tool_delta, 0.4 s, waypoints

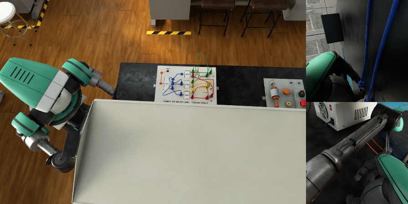R -308 1332 422, 48 85 22, 42 0 -91, 19, tips 15 23 124, 15 70 125, 6 43 74, -10 40 66, -22 39 59. L -198 1383 77, 64 59 -49, 60 0 80, 2, tips 15 -34 124, 16 -58 126, 7 -44 65, -10 -42 58, -22 -41 53. Base. Camera 1396, -8 92 39, 100 8 0

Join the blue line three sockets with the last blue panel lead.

R500500500500500500501t500500500i500500500m500500500r500500500l501500499 L487518484502503497498t501492497i501509497m500500499r500500500l501500499 B500500500
